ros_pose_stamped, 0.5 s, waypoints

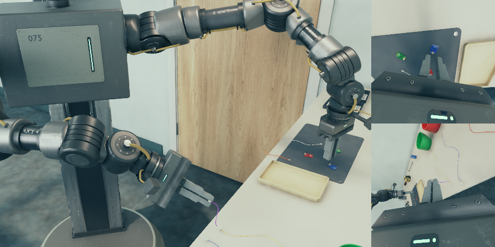R 581 306 122, 24 82 -52, 34 -58 -74, 2. L 362 740 40, -1 -1 -100, 45 -89 0, 15. Camera 1181 144 645, -86 17 -48, 19 98 0
right_pose: {position: {x: 0.5811, y: 0.3060, z: 0.1225}, orientation: {x: -0.867, y: -0.098, z: -0.191, w: 0.450}}
right_gripper: {position: 0.0019}
left_pose: {position: {x: 0.3623, y: 0.7398, z: 0.0396}, orientation: {x: 0.973, y: 0.231, z: -0.005, w: 0.002}}
left_gripper: {position: 0.0147}

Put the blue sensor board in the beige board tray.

right_pose: {position: {x: 0.5811, y: 0.3060, z: 0.1225}, orientation: {x: -0.866, y: -0.098, z: -0.191, w: 0.451}}
right_gripper: {position: 0.0000}
left_pose: {position: {x: 0.3760, y: 0.7472, z: 0.0216}, orientation: {x: 0.985, y: 0.174, z: -0.002, w: 0.002}}
